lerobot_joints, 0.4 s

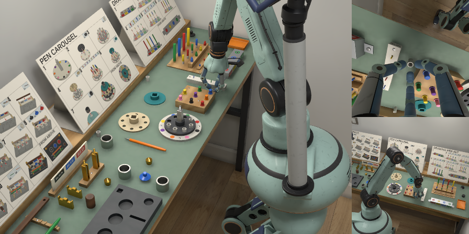R joints 53 28 120 18 23 -139, 239 -353 38, 4 -6 -100, 33 94 -4, 22, tips 0 -19 146, 17 10 146, -17 9 146. Torso joints 248. Base. Camera -34 1311 1187, 20 -77 -61, -97 -25 0
{"j1.pos": 52.8, "j2.pos": 28.3, "j3.pos": 119.7, "j4.pos": 18.5, "j5.pos": 23.4, "j6.pos": -139.5, "grip.pos": 15, "thumb_x.pos": 0.0, "thumb_y.pos": -18.9, "thumb_z.pos": 146.2, "index_x.pos": 16.5, "index_y.pos": 9.6, "index_z.pos": 146.3, "middle_x.pos": -16.7, "middle_y.pos": 9.1, "middle_z.pos": 146.3, "t1.pos": 248.4, "forward.pos": 0.0, "left.pos": 0.0, "turn_left.pos": 0.0}

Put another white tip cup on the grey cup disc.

{"j1.pos": 52.6, "j2.pos": 29.8, "j3.pos": 119.7, "j4.pos": 19.5, "j5.pos": 22.1, "j6.pos": -140.4, "grip.pos": 15, "thumb_x.pos": 0.0, "thumb_y.pos": -18.9, "thumb_z.pos": 146.2, "index_x.pos": 17.0, "index_y.pos": 10.2, "index_z.pos": 146.5, "middle_x.pos": -16.9, "middle_y.pos": 9.1, "middle_z.pos": 146.3, "t1.pos": 248.3, "forward.pos": 0.0, "left.pos": -0.1, "turn_left.pos": 0.0}
